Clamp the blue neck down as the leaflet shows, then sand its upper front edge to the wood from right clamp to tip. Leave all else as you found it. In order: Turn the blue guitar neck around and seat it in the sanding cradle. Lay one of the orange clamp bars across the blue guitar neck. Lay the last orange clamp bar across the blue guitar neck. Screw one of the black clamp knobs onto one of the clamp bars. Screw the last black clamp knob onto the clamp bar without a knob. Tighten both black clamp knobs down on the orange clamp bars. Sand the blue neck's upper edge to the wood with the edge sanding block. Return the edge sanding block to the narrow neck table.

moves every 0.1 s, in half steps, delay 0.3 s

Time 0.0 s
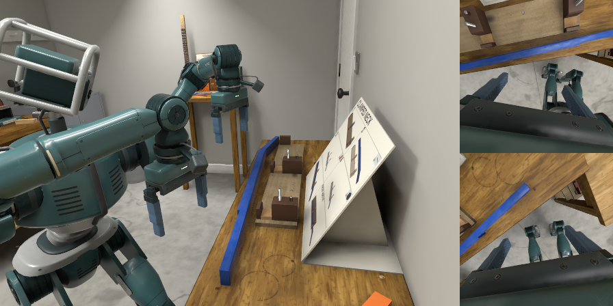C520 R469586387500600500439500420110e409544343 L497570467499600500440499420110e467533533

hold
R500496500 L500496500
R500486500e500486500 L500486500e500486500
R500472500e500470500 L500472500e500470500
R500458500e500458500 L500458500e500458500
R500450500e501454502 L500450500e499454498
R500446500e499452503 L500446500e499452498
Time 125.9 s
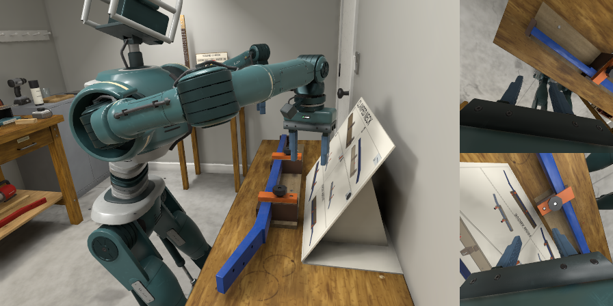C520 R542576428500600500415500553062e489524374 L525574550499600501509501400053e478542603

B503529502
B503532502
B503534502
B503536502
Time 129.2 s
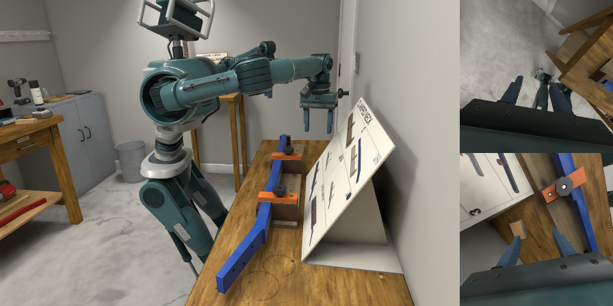C520 R569583502499600500413500550062e513528451 L541574624499600501512501401053e492542677

R546544490
R526524495
hold
hold
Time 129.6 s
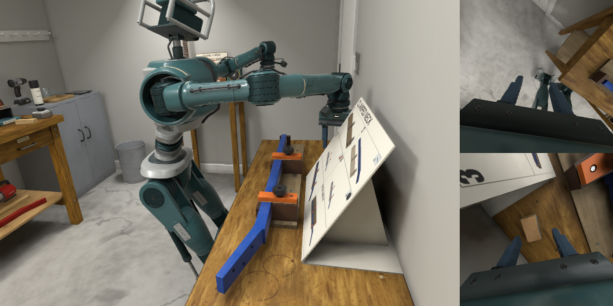C520 R584599498500600500414500551062e520538461 L541574624499600501512501401053e492542677

hold
hold
hold
hold
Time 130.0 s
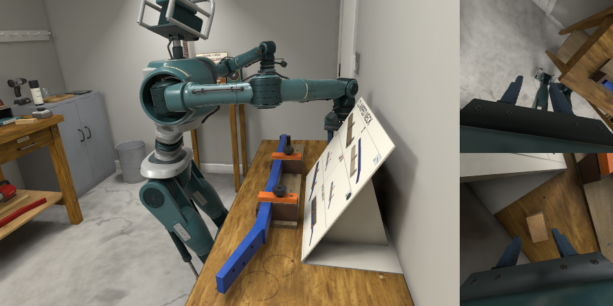C520 R586601498500600500414500551062e521539462 L541574624499600501512501401053e492542677

R498518501
R497538503
R496554502501498502500
R499552503
R498546501
R500532500
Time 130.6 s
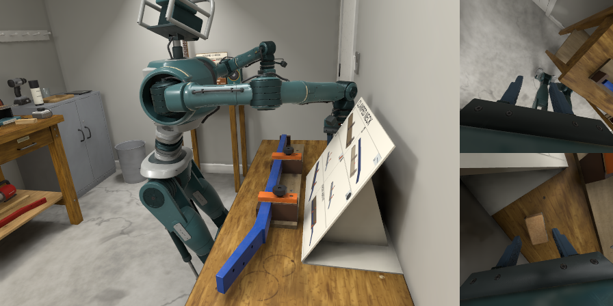C520 R586605498500600500414500551062e521540462 L541574624499600501512501401053e492542677

R500518500
hold
hold
R500500500500500500460
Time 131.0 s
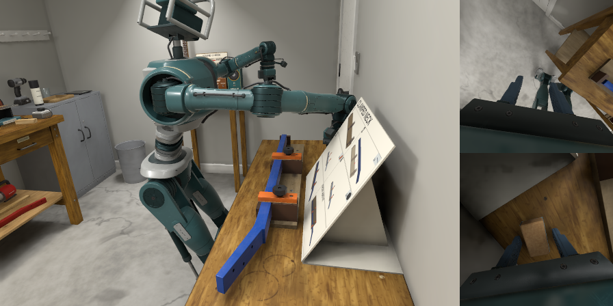C520 R586614498500600500413499550062e521546463 L541574624499600501512501401053e492542677

R500500500500500500460
R500500500500500500460
R500500500500500500460
R500500500500500500460
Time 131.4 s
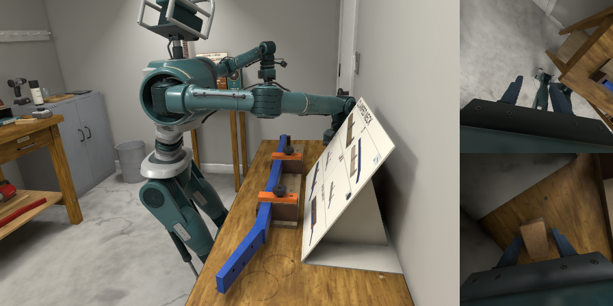C520 R586615499500600500413500550057e521546463 L541574624499600501512501401053e492542677

hold
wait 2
R500474500
R500444500
R489420500500496500500
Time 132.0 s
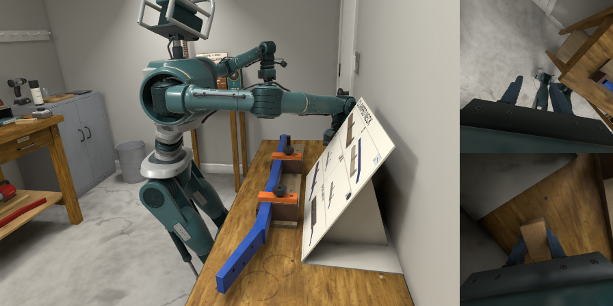C520 R586615499500600500413500550039e521546463 L541574624499600501512501401053e492542677

R475416503500488500500
R458422504500478500500
R443434506500468500500
R435440507501464502500e476460461
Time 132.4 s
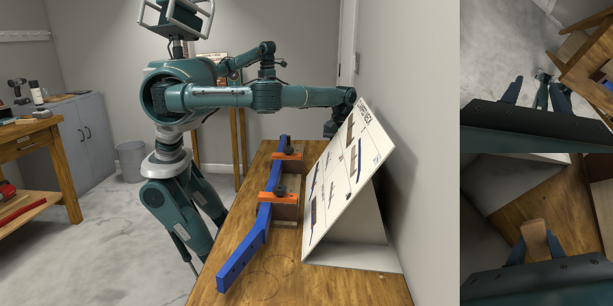C520 R585605499500600500413500549039e520541461 L541574624499600501512501401053e492542677

R435440507501464502500
R435442507499464503500
R438444508501466502500
R446452507501470502500
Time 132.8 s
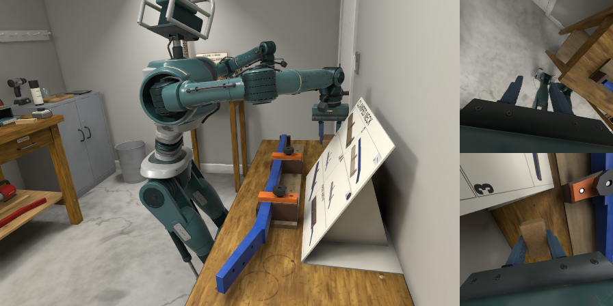C520 R574590500501600500405501530039e515532453 L541574624499600501512501401053e492542677

R460464505500478500500
R479480503498488501500
hold
hold
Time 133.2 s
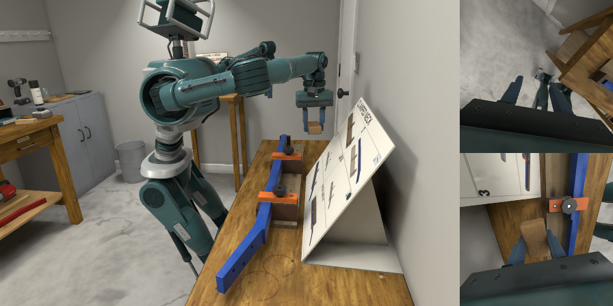C520 R562579501500600500400500507039e510526446 L541574624499600501512501401053e492542677

hold
hold
B498498499
B494494497
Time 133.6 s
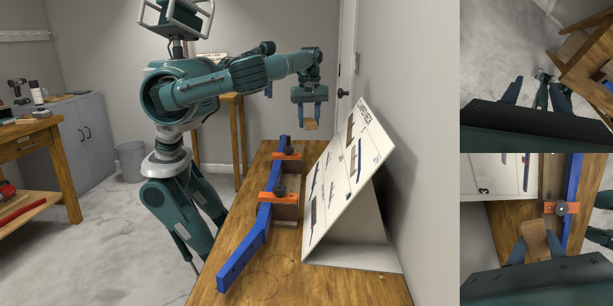C520 R559576502500600499400500502039e509525446 L541574624499600501512501401053e492542677

B489489494
R497500497502500499500 B485484492
R497500499 B481480490
B477476489
B473473487
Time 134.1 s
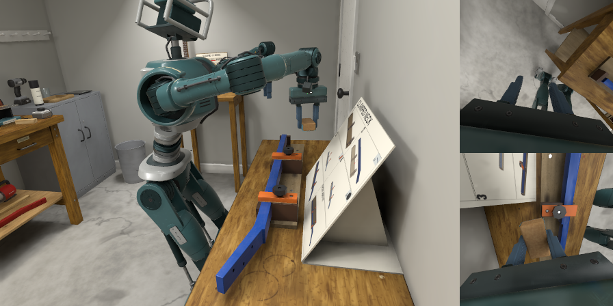C520 R556576499500600499400500503039e506525443 L539574622499600501511501401053e491542674

B470470485
B468467483
B466465482
B464463481
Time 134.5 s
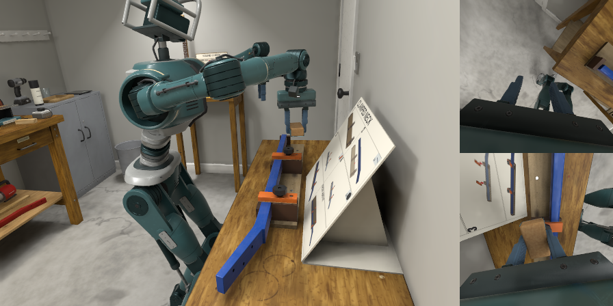C520 R542577485500600500400500506039e487525430 L529574609499600501508501400053e482542661

B462462481
B462461481
B462461481
B462462480
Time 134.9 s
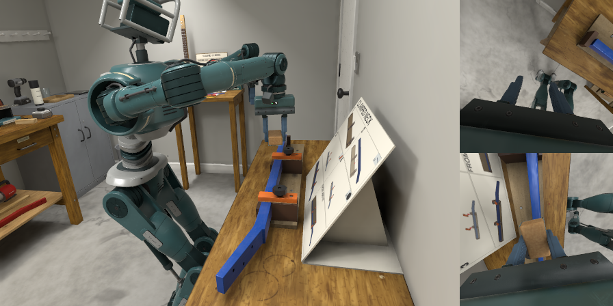C520 R525577470500600500401500511039e470525418 L518574594499600501503501400053e474542650

B463463481
B465464482
B467466483
B469469484
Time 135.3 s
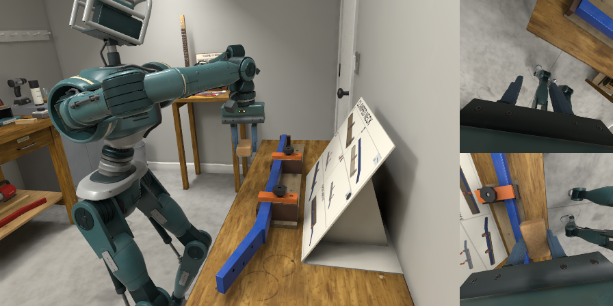C520 R502577452500600500401500516039e444525404 L502574576499600501497501400053e461542635

B472472486
B476475488
B480479489
B483483491
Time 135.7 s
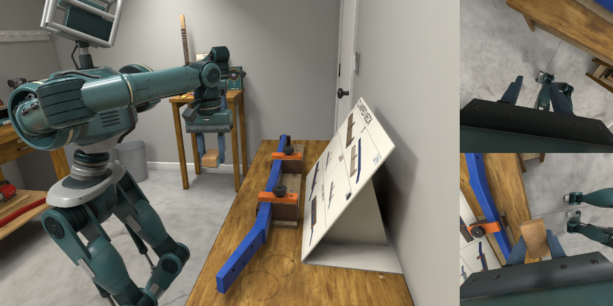C520 R478576436500600500402500522039e416525390 L485574559499600501492501400053e447542619

B487487494
B492492496
hold
hold
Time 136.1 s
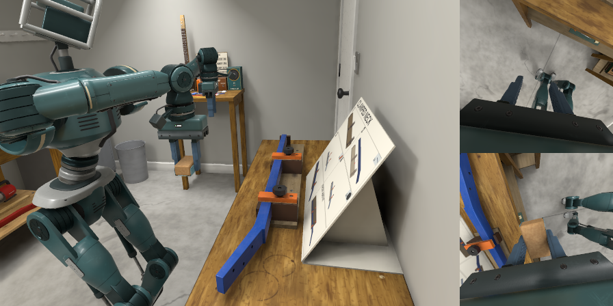C520 R467576428500600500403500525039e405525385 L477574552499600501489501401053e442542614

hold
hold
hold
hold
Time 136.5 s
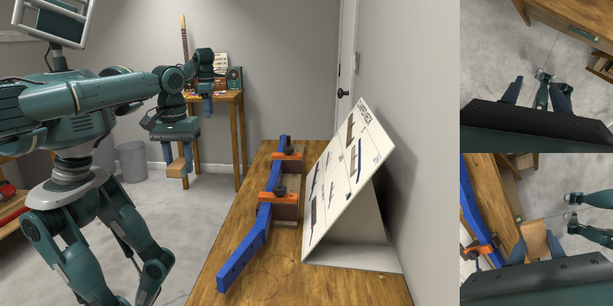C520 R464576426500600500403500525039e402525384 L475574550499600501488501401053e440542612

hold
R526510488496500486500
R555520477493500470500
R581530465489500457500
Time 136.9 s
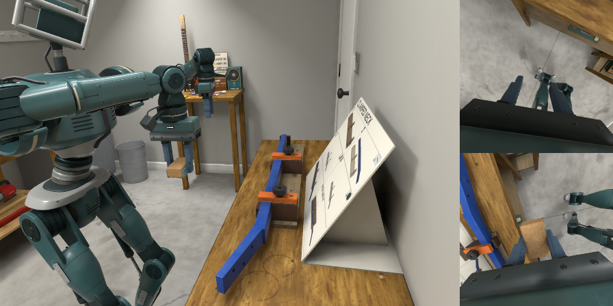C520 R464576427500600500403500525039e402525384 L475574550499600501488501401053e440542612

R595534462486500449500
R600536459487498447500
R602534458486498445500
R602532458486500445500
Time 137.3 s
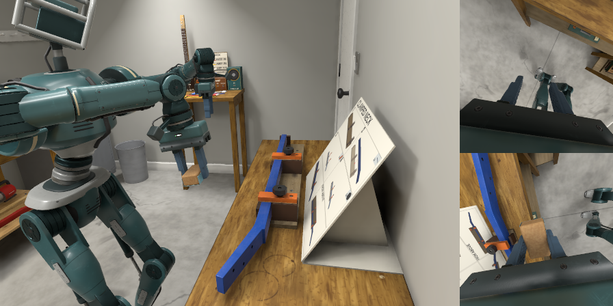C520 R476581421522597494406523525039e401527383 L475574550499600501488501401053e440542612

R595534462487500447500
R569540473491498460500e511536504
R541546484494498476500
R519540494497500488500
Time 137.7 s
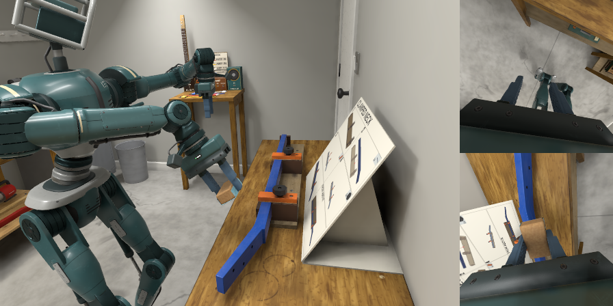C520 R497588413556581485421558521039e402534382 L475574550499600501488501401053e440542612

R506532499
R500516500
hold
hold
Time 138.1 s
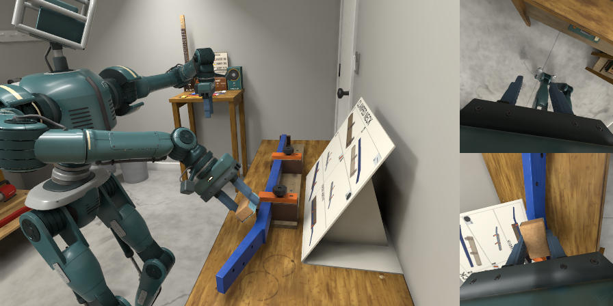C520 R505596409568571482431571518039e404541382 L475574550499600501488501401053e440542612

R500502500
hold
hold
hold
R505506498
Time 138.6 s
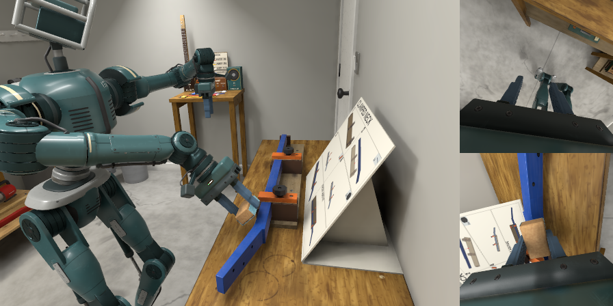C520 R505598409568571482431571518039e404542382 L475574550499600501488501401053e440542612

R519516494
R523522492
R517516494
R514512502
R515512518
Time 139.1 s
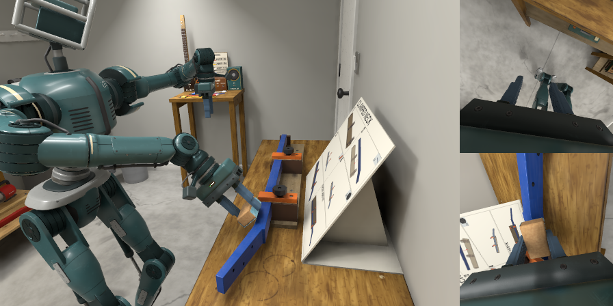C520 R506600409568571482431570518039e405543383 L475574550499600501488501401053e440542612

R520512535
R521512547
R518516529
R508516494
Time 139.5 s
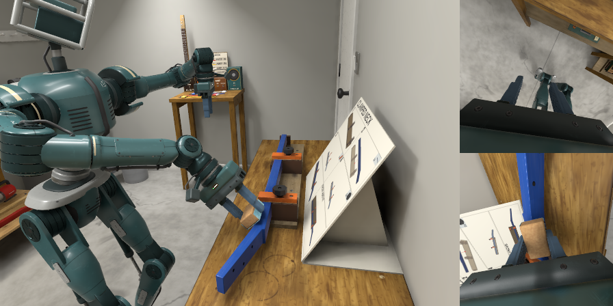C520 R507600409568571482432571518039e406544385 L474573550499600501488501401053e440542612

R499516468
R492512449503502501500
R493510461503502501500
R504508500501500502500
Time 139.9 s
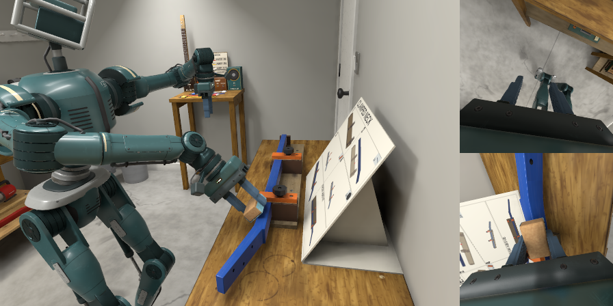C520 R509600415569570482432571518039e409544387 L474574550499600501488501401053e440542612

R514510531
R520512544
hold
R506514495
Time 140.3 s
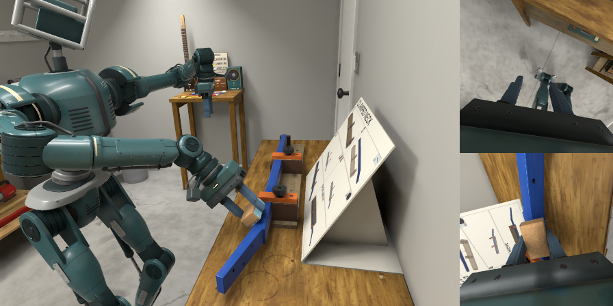C520 R508600409568571482432571518039e406544384 L474574550499600501488501401053e440542612

R499514468
R491512447
R493510459
R504508500
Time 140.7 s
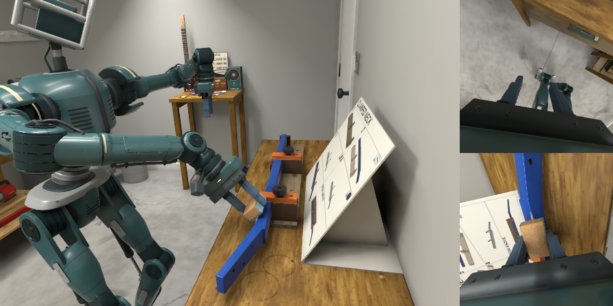C520 R509600415568571482432571518039e409545387 L474574550499600501488501401053e440542612

R515508533
R520510544
R516514526500498500500
R506514495
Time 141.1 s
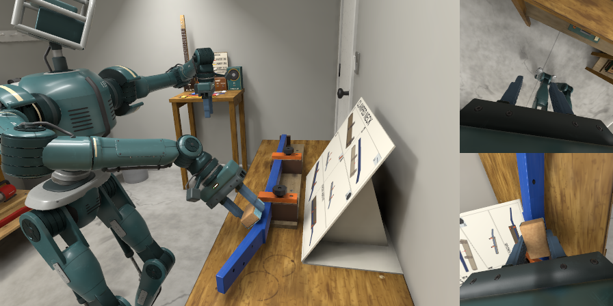C520 R507600409568571482431571518039e406544384 L474574550499600501488501401053e440542612

R499514468
R492512449501502502500
R493510461
R503508501
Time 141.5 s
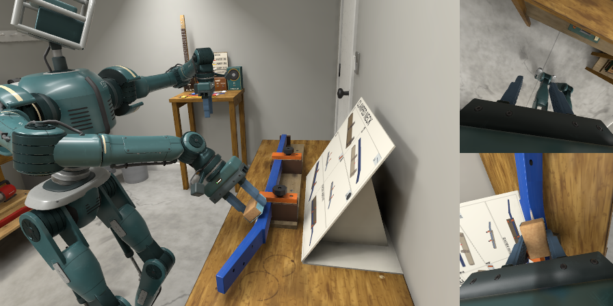C520 R509600414569570482432571518039e409545387 L474573550499600501488501401053e440542612

R514508531500498500500
R520510544
R517514527
R506514495
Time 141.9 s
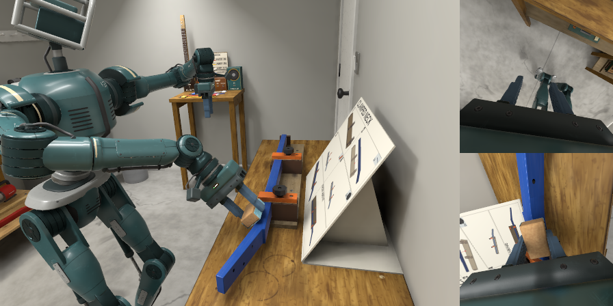C520 R508600409568571482432571519039e406545384 L474574550499600501488501401053e440542612

R499514468501500502500
R492512449501502502500
R493510461
R503510501
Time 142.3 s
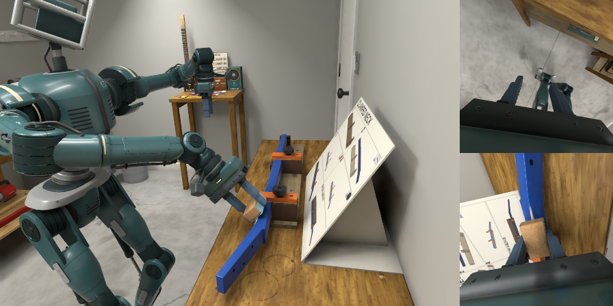C520 R509600414569570482432571517039e408545387 L474573550499600501488501401053e440542612

R515510533501500502500
R521512546
R516514526
R506516495
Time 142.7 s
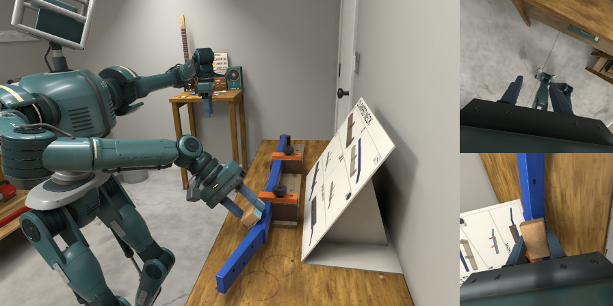C520 R508600409568571482432571518039e406545384 L474574550499600501488501401053e440542612

R499514468
R492512449
R493510461
R503510501
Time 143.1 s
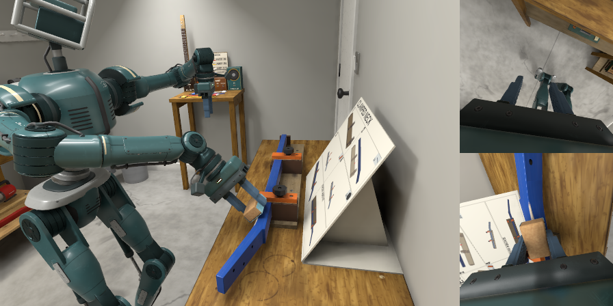C520 R509600415568571482432571518039e408546387 L474573550499600501488501401053e440542612

R514510531
R518512545
R516514526
R506516495
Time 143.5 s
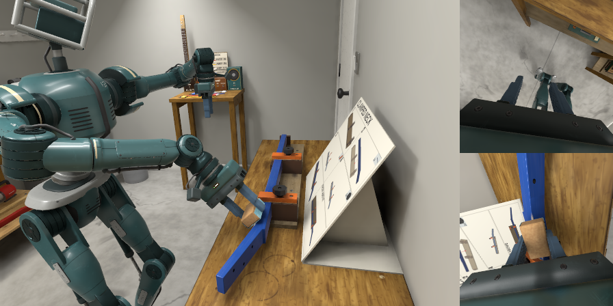C520 R508600409568571482432571518039e406546384 L474574550499600501488501401053e440542612

R499514468
R492512449
R493510461
R504510500
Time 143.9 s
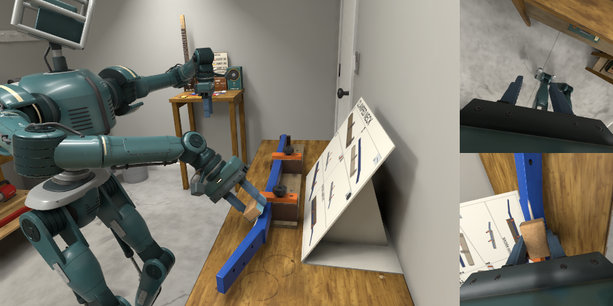C520 R509600415568571482432571518039e408546387 L474573550499600501488501401053e440542612

R514510531
R518512545
R515514528500498500500
R506516495
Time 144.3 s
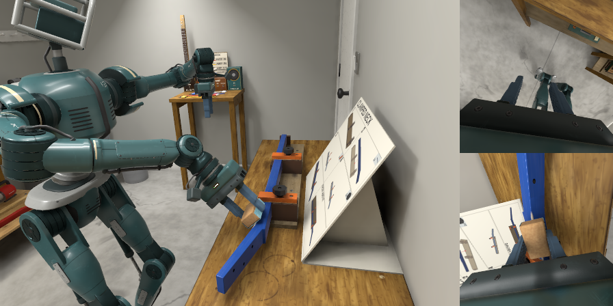C520 R508600409568571482432571518039e406546384 L474574550499600501488501401053e440542612

R499514468
R492512449501502502500
R492510449
hold
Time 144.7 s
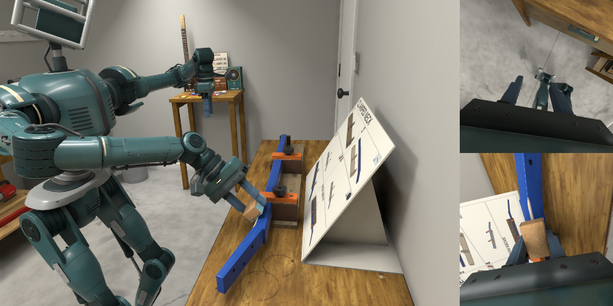C520 R509600414569570482432571518039e408547387 L474573550499600501488501401053e440542612

hold
hold
R498510477500508500500
R488510449500520500500
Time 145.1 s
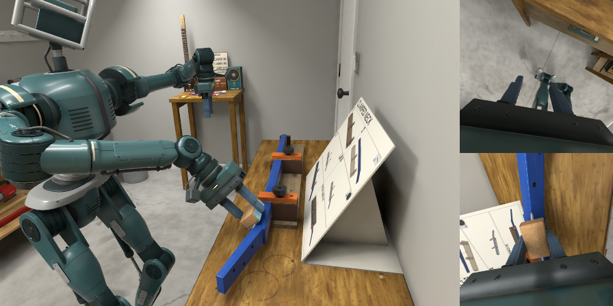C520 R507600408568571482432571518039e405546383 L474574550499600501488501401053e440542612

R477510425500530500500
R474508419501534502500
R472508423501528502500
R466506421
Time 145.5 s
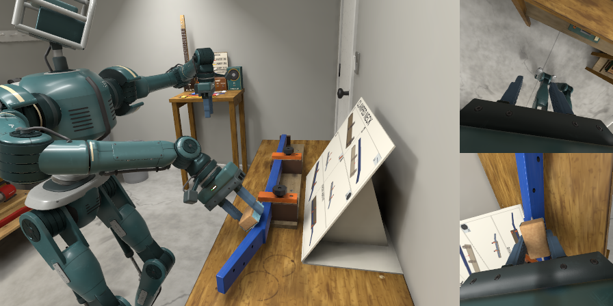C520 R506600404567571478433571522039e403547382 L474574550499600501488501401053e440542612

R465506423
R464506426
R464508426
R466508425
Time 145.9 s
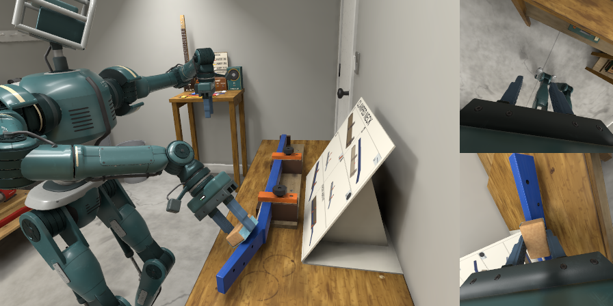C520 R500600390562571467438571534039e398547378 L475574550499600501488501401053e440542612

R466508425
R466510425
R478512451
R502512495
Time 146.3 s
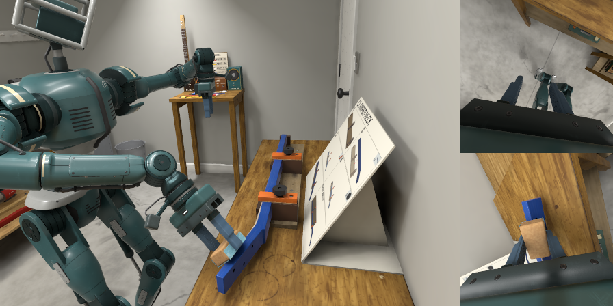C520 R492600376562571466438571534039e388547372 L474574550499600501488501401053e440542612

R524512533
R535512552
hold
R503512492
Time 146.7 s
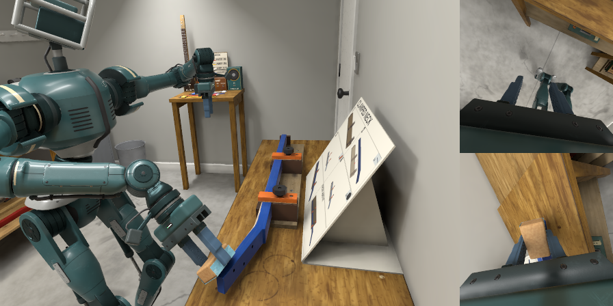C520 R488600368562571466438571534039e384547370 L474573550499600501488501401053e440542612

R484512459
R475512439
hold
R506512499
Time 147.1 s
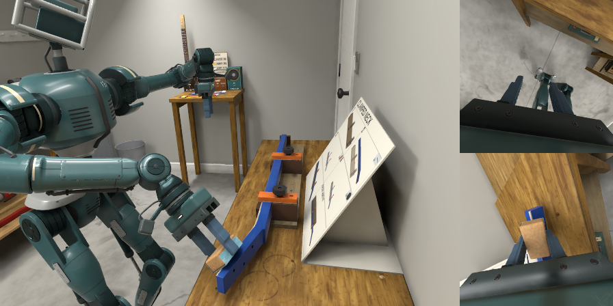C520 R491600372562571466438571534039e385547371 L474574550499600501488501401053e440542612

R526512532
R535512552
hold
R505512498
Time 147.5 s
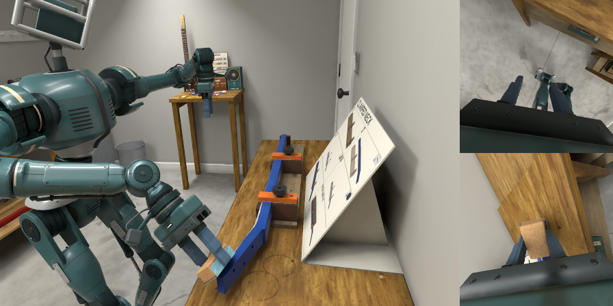C520 R488600367562571466438571534039e382547370 L474574550499600501488501401053e440542612

R485510458
R475510439
R484512461
R509512505
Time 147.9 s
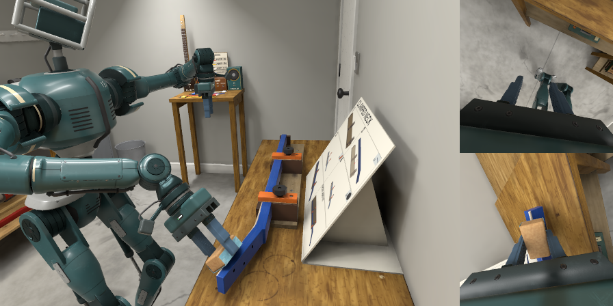C520 R491600373562571466438571534039e386548371 L474574550499600501488501401053e440542612

R530512541
R541512561
R540512565
R540512565
